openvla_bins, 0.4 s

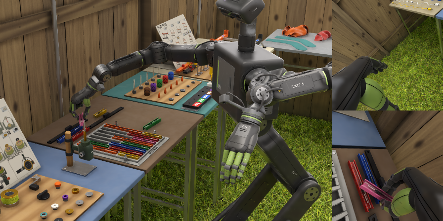R -382 27 2208, -2 91 42, -98 7 -20, 14, tips 15 33 124, 23 62 125, 6 61 125, -10 42 56, -22 42 51. L 193 168 1404, -2 92 39, 54 -31 78, 96, tips 15 12 123, 21 -106 124, 4 -106 125, -13 -107 122, -28 -104 102. Base. Camera 1753, 1 -92 -39

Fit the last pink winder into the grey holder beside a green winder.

152 143 93 130 74 108 0 128 128 128 128 128 128 128 128 128 128 128 128 128 128 128 128 128 128 128 128 128 255 128 128 128 128 128 128 128 128 128 128 128 128 128 128 128 128 128 128
